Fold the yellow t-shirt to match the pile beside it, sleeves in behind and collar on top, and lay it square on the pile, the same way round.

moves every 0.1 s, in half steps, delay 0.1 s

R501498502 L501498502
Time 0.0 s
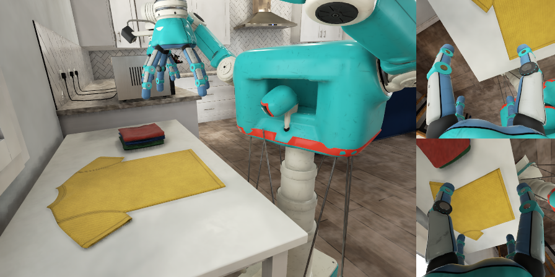C518 R456513475500600500566500425126t500427623i572500623m500572623r428500623e486463541 L484513374500600500434500575126t500573623i573500623m500427623r427500623e552475351

Li502500499r498500499
Li508500496r492500496
Li514500492r486500492
Li519500488r481500488
Li514500491r486500491
Li511500492r489500492
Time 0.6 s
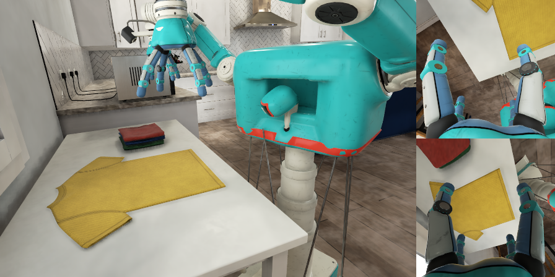C518 R456513475500600500566500425126t500427623i572500623m500572623r428500623e486463541 L484513374500600500434500575126t500573623i585500616m500427623r415500616e551475351

Li505500496r495500496
Li503500497r497500497
hold
Ri502500499r498500499
Ri509500496r491500496
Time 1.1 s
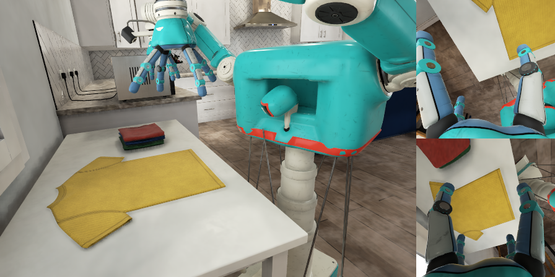C518 R456513475500600500566500425126t500427623i572500623m500572623r428500623e486463541 L484513374500600500434500575126t500573623i596500609m500427623r404500609e551475351

Ri512500494r488500494
Ri520500487r480500487 Li500500501r500500501
hold
hold
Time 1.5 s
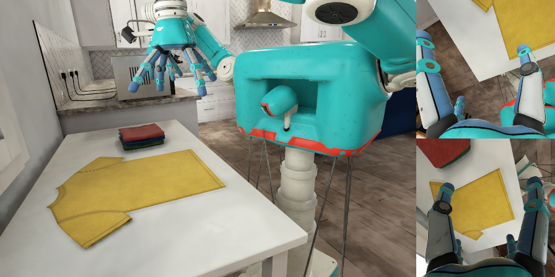C518 R456513475500600500566500425126t500427623i588500615m500572623r412500615e486463541 L484513374500600500434500575126t500573623i597500608m500427623r403500608e551475351

Ri506500496r494500496
hold
Lt500499500m500501500
L506504490t500491500i500500499m500509500r500500499
L514516472498500501500t500488500m500512500
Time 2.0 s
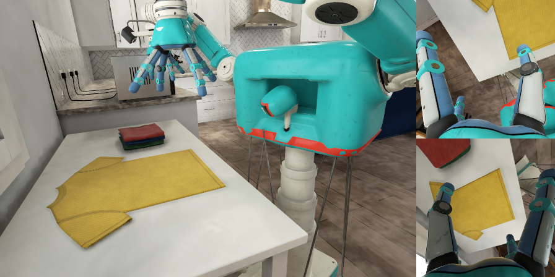C518 R456513475500600500566500425126t500427623i596500609m500572623r404500609e486463541 L484513374500600500434500575126t500573623i596500609m500427623r404500609e551475351

L519528455t500489500i501500499m500511500r499500499
L522534444497500504500t500492500m500511500
L525538438t500494500m500511500
L529542433497498504500t500495500m500511500
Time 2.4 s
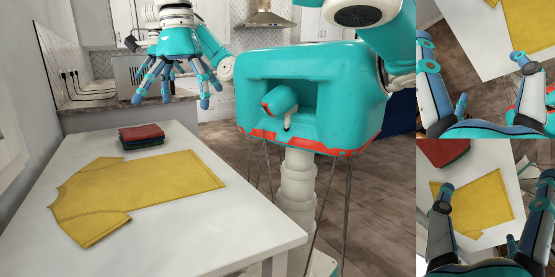C518 R456513475500600500566500425126t500427623i596500608m500572623r404500608e486463541 L487518365498600499434500575104t500559624i597500608m500441624r403500608e556478342

L530546426496498505500t500495500m500511500
L531548423t500494500m500511500
L532548422497500502500t500492500m500511500
L531550421496500505500t500492500m500512500
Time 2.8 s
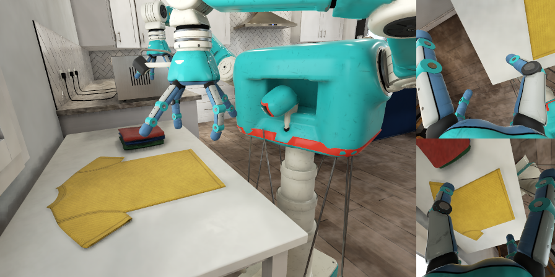C518 R456513475500600500566500425126t500427623i596500608m500572623r404500608e486463541 L493527351496600496434500575087t500553624i596500608m500453624r404500608e565483330

L531550421t500492500m500512500
L534550421497500502500t500493500m500506500
L532548425495500503500t500489500m500505500
L529546429496500505500m500502500
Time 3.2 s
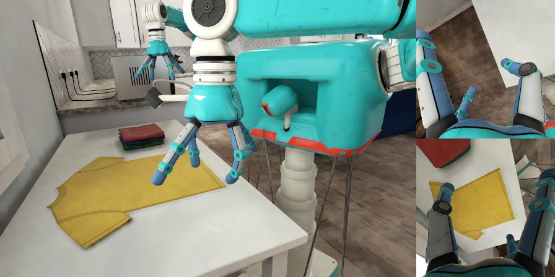C518 R456513475500600500566500425126t500427623i596500608m500572623r404500608e486463541 L500540332493600494434500575062t500542624i596500608m500467624r404500608e575489321

L528542432497498504500t500491497i498500502m500516495r502500502
L527540437497498504500t500496499i500500501m500501499r500500501
L523534446t500491498i498500501m500511497r502500501
L519528453498500501500t500499501i500500499m500493502r500500499
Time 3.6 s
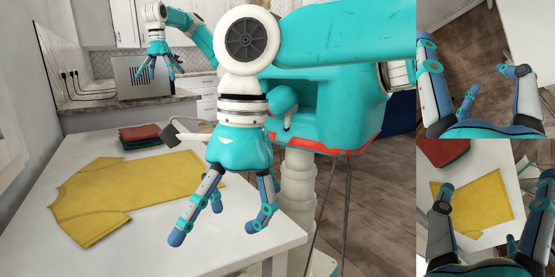C518 R456513475500600500566500425126t500427623i596500608m500572623r404500608e486463541 L506550316490599492433500574042t500531622i596500609m500476621r404500609e584495315

L514518467498500501500i502500498r498500498
L507506487i503500497r497500497
hold
Li503500497m500499500r497500497
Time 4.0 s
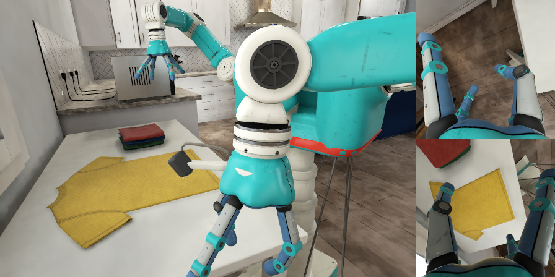C518 R456513475500600500566500425126t500427623i596500608m500572623r404500608e486463541 L509555309490599491433500574046t500530623i594500611m500471623r406500611e587497314

hold
hold
hold
L501494502
L501494502
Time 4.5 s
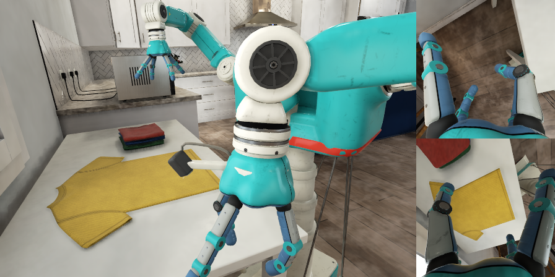C518 R456513475500600500566500425126t500427623i596500608m500572623r404500608e486463541 L509555309490599491433500574047t500530623i593500611m500470623r407500611e587497314

hold
hold
hold
B501500499
B503500497
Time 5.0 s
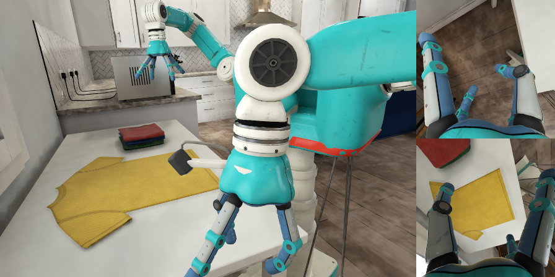C518 R456513475500600500566500425126t500427623i596500608m500572623r404500608e486463541 L509555309490599491433500574047t500530623i593500611m500470623r407500611e587497314

B504500494
B505500490
B507500488
B509499487
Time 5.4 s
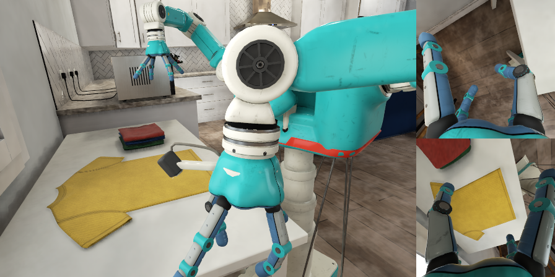C518 R455513475500600500565500424126t500427623i596500608m500572623r404500608e486463541 L505555309490599491434500575047t500530623i593500611m500470623r407500611e585497312

B509499486
B510498487
B510497488
B510497490
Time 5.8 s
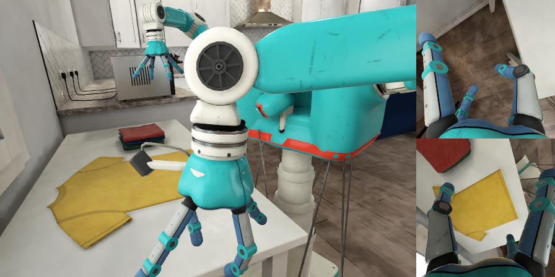C518 R453513477500600500561500421126t500427623i596500608m500572623r404500608e487463542 L496555309489599491438500578047t500530623i593500611m500470623r407500611e576497309

B510496491
B509496491
B508495493
B507495494
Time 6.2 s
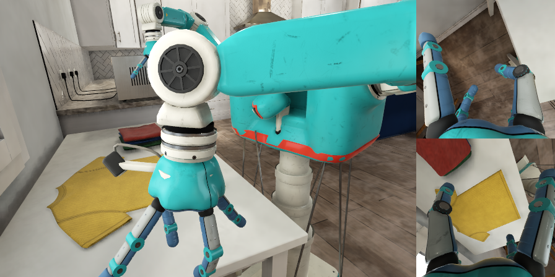C518 R452513479500600500559500419126t500427623i596500608m500572623r404500608e488463542 L488555309489599492441500581047t500530623i593500611m500470623r407500611e568497306

B505494496
B503494497
hold
hold
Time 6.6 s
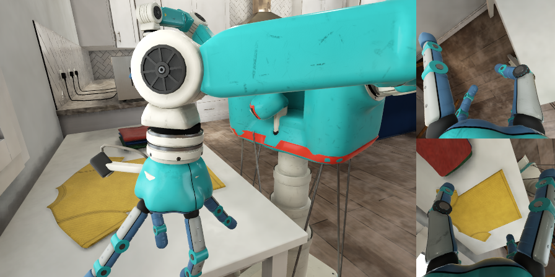C518 R450513479500600500558500418126t500427623i596500608m500572623r404500608e488463542 L486555309489599492442500581047t500530623i593500611m500470623r407500611e564497305

hold
B500500500
hold
hold
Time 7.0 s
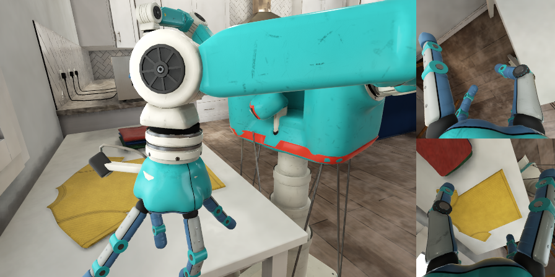C518 R450513478500600500558500418126t500427623i596500608m500572623r404500608e487463541 L485554308489599492442500581047t500530623i593500611m500470623r407500611e564497304

hold
hold
hold
hold
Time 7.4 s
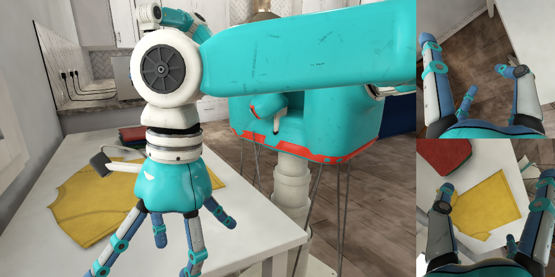C518 R450513479500600500558500418126t500427623i596500608m500572623r404500608e487463541 L485555309489599492442500581047t500530623i593500611m500470623r407500611e564497304

hold
hold
hold
hold
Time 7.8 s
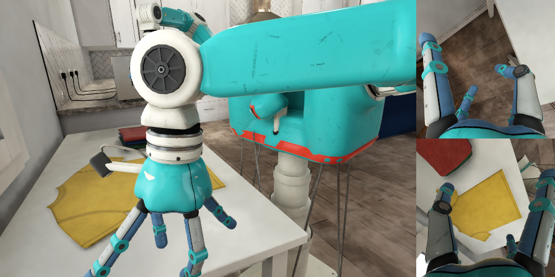C518 R450513479500600500558500418126t500427623i596500608m500572623r404500608e487463542 L485555309489599492442500581047t500530623i593500611m500470623r407500611e564497304

hold
hold
hold
hold
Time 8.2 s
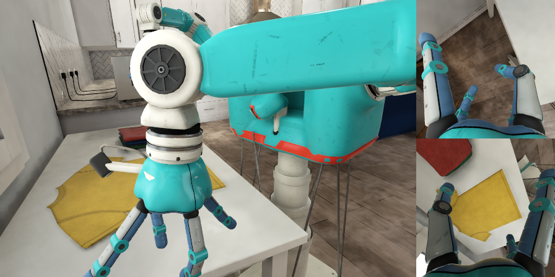C518 R450513479500600500558500418126t500427623i596500608m500572623r404500608e487463542 L485555309489599492442500581047t500530623i593500611m500470623r407500611e564497304

B499500500
B491500500
B479500500
B472501497
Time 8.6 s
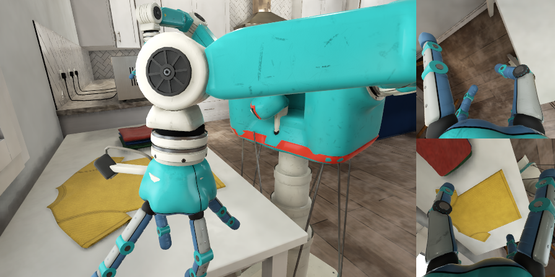C518 R451513479500600500558500419126t500427623i596500608m500572623r404500608e488463542 L488555309489599492441500581047t500530623i593500611m500470623r407500611e566497306

B475501494
B487501493
B495501485
B495502473
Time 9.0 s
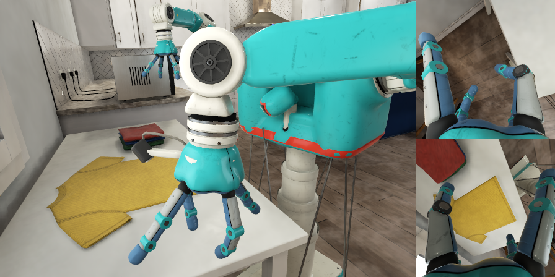C518 R460513486500600499558500418126t500427623i596500608m500572623r404500608e496463548 L494554316488599492442500581047t500530623i593500611m500470623r407500611e573497311

L502496503 B493501458
R511494508 B492500447
L499496503 B492498438
R496500500 B492497433
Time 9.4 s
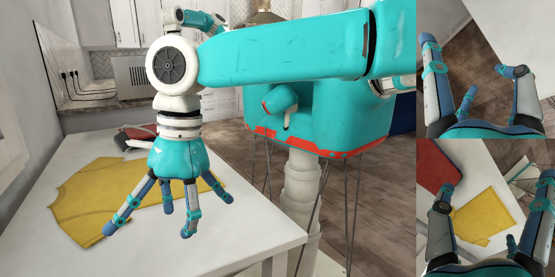C518 R469513500500600500547500412126t500427623i596500608m500572623r404500608e510463557 L483554327488599493452500588047t500530623i593500611m500470623r407500611e562497313

B492496437
B494494449
B496492464
L497500499 B499491480
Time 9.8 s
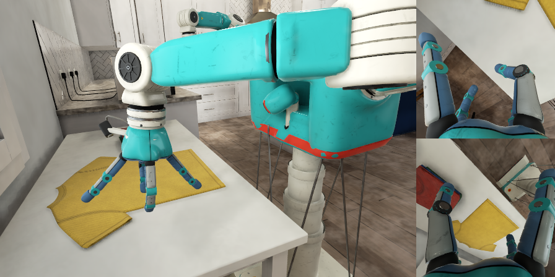C518 R481513517500600500533500406126t500427623i596500608m500572623r404500608e532463566 L468554344487599495466500594047t500530623i593500611m500470623r407500611e544497318

B506490482
B516489472
B525488466
B531489463
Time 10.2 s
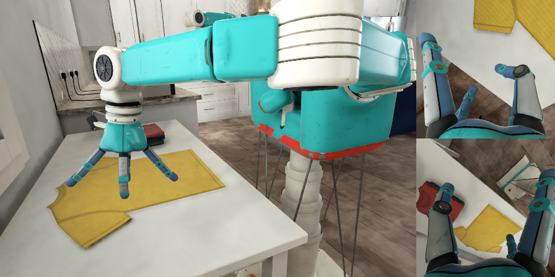C518 R486513526499600500523500403126t500427623i596500608m500572623r404500608e542463570 L454554355486599497477500597047t500530623i593500611m500470623r407500611e528497321

B535489457
B535488459
B532486466
B526485478
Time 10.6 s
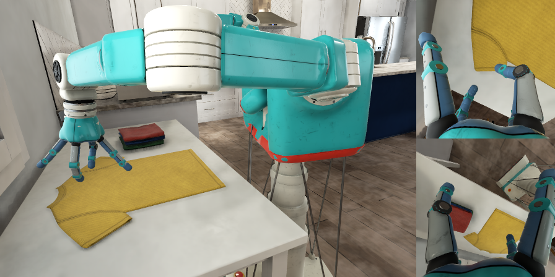C518 R487513537500600500505500400126t500427623i596500608m500572623r404500608e551463571 L425555375486599499495500600047t500530623i593500611m500470623r407500611e493497329

L503496498 B518484495
R503496498 L507496496 B509482511
hold
hold
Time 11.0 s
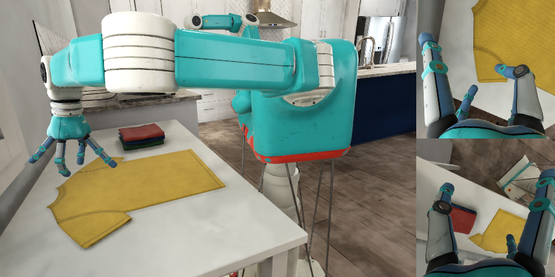C518 R484513539500600500502500400126t500427623i596500608m500572623r404500608e552463570 L418555378486599499497500600047t500530623i593500611m500470623r407500611e479497332

L500496504
hold
hold
hold
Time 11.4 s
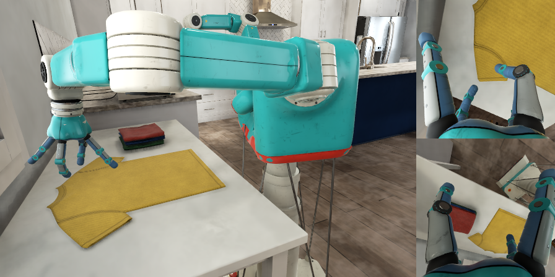C518 R484513539500600500502500400126t500427623i596500608m500572623r404500608e550463570 L418555378486599500497500600047t500530623i593500611m500470623r407500611e481497331

hold
hold
L502498499
R500498500498498501500t500506500m500494500 Li503500497m500501500r497500497 B500500500
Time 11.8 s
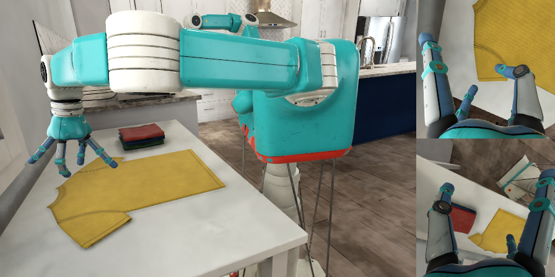C518 R484513539500600500502500400126t500427623i596500608m500572623r404500608e551463570 L418555379486599500497500600047t500530623i593500611m500470623r407500611e481497331

R497504502494488501500t500512500m500488500 Lt500492497i502500498m500512496r498500498
R495508503490480503500t500512500m500489500 Lt500499500i503500497m500502500r497500497
R482514501489476504500t500510499m500490499 L499498498t500490497i502500498m500514495r498500498
R477516499489474504500t500506500m500490500 L498500497t500502502i503500497m500496502r497500497
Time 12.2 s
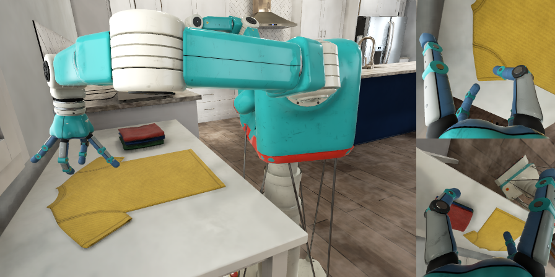C518 R484514539499600494512495401108t500440623i596500608m500561624r404500608e551466573 L419554379486599500498500600038t500527622i593500612m500475622r407500612e481497331

R483516498489474504500t500505500m500489500
R486516496489476504500t500505500m500488500 Li506500495r494500495
R484518495490476506500t500506500m500489500
R483518494490474506500t500507500m500489500 L502498499i503500497m500499500r497500497
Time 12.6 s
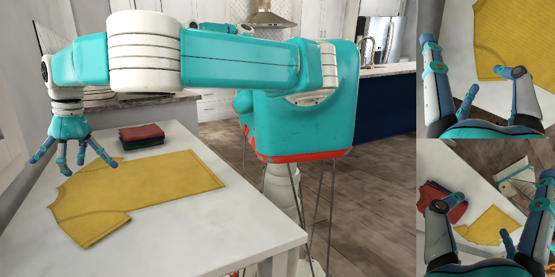C518 R479519538498599485530487406088t500447623i596500608m500548623r404500608e546473577 L418554379486599500498500600042t500528623i594500611m500473623r406500611e480497331

R483516491491474505500t500508500m500488500 Li502500498r498500498
R485516490491474505500t500508500m500488500e462568526 L503496501
R483518491491474505500t500508500m500488500 Li502500498r498500498
R483516486492474507500t500511500m500494500 L500496500i503500497r497500497
